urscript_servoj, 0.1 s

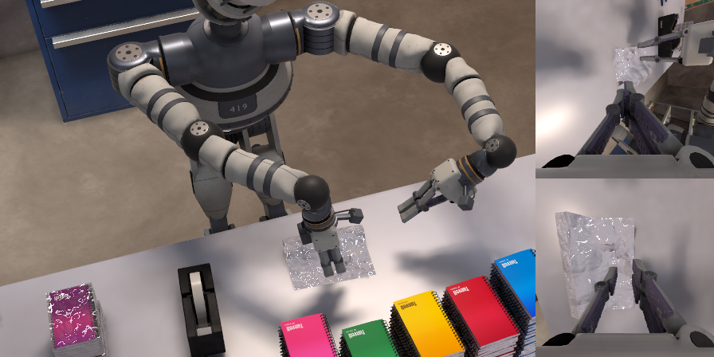R joints 106 -15 97 29 89 85 -41, 522 88 50, 3 17 -99, 100 -9 2, 24. L joints 105 54 86 57 145 88 -12, 480 270 96, -5 -80 -60, -18 -59 79, 0. Torso joints 409. Camera 1585 -262 1576, -65 14 -75, 27 96 -5
servoj([1.8571, -0.2632, 1.6941, 0.5104, 1.5580, 1.4901, -0.7096]) # right
rq_move(205) # right
servoj([1.8370, 0.9393, 1.5014, 0.9895, 2.5324, 1.5333, -0.2141]) # left
rq_move(255) # left
set_torso([0.409])

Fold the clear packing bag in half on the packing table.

rq_move(254) # left
